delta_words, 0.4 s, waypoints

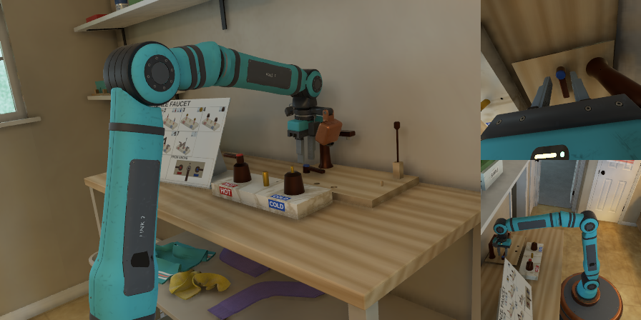R 167 313 1243, -5 100 5, 76 0 65, 36. Base. Camera 382, -3 23 97, 99 11 0

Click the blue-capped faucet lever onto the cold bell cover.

R left 1 down 30 away 1 tipaway 1 cw 1 B500500500
